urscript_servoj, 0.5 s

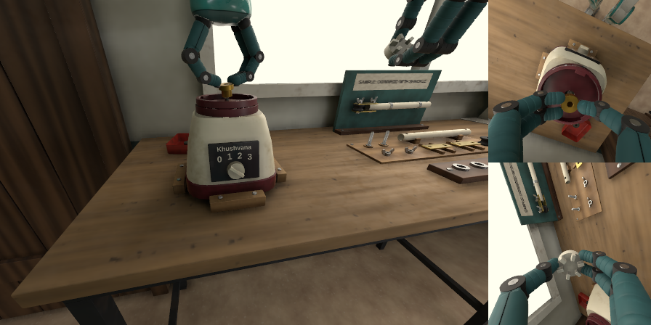R joints 93 81 -55 130 57 -78 -104, 555 -215 237, 71 4 -71, -71 3 -71, 27, tips 0 -23 145, 12 21 145, -12 22 146. L joints 113 47 -73 89 97 -92 12, 531 62 178, 1 -2 -100, -57 82 -2, 16, tips 0 19 130, 12 -14 130, -12 -16 131. Torso joints 407. Base. Head 4 27. Camera 191 7 206, 89 7 -45, 8 -100 0
servoj([1.6223, 1.4199, -0.9646, 2.2674, 0.9974, -1.3536, -1.8143]) # right
rq_move(200) # right
set_thumb([0.000, -0.023, 0.145]) # right
set_index([0.012, 0.021, 0.145]) # right
set_middle([-0.012, 0.022, 0.146]) # right
servoj([1.9805, 0.8266, -1.2756, 1.5552, 1.6910, -1.5975, 0.2061]) # left
rq_move(222) # left
set_thumb([0.000, 0.019, 0.130]) # left
set_index([0.012, -0.014, 0.130]) # left
set_middle([-0.012, -0.016, 0.131]) # left
set_torso([0.407])
set_base([0.000, 0.000, 0.0000])
set_head([0.0752, 0.4631])

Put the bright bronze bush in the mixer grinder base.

servoj([1.6221, 1.4211, -0.9640, 2.2691, 0.9977, -1.3536, -1.8136]) # right
rq_move(230) # right
set_thumb([0.000, 0.000, 0.136]) # right
set_index([0.012, 0.003, 0.138]) # right
set_middle([-0.012, 0.003, 0.139]) # right
servoj([1.9451, 0.8140, -1.2880, 1.5583, 1.6586, -1.5649, 0.2092]) # left
rq_move(252) # left
set_thumb([0.000, 0.014, 0.128]) # left
set_index([0.012, -0.011, 0.130]) # left
set_middle([-0.012, -0.011, 0.128]) # left
set_base([0.000, 0.000, -0.0001])
set_head([0.0780, 0.4604])
